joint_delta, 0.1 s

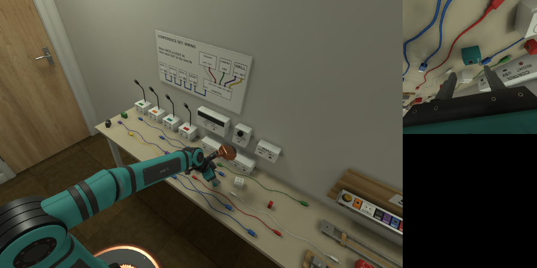R joints -7 -7 120 -28 39 49, 670 7 74, 52 -24 -82, 42 91 0, 63. Base. Camera 180 -367 880, 53 54 -65, 74 -67 5

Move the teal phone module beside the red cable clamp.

R479498502479519551500
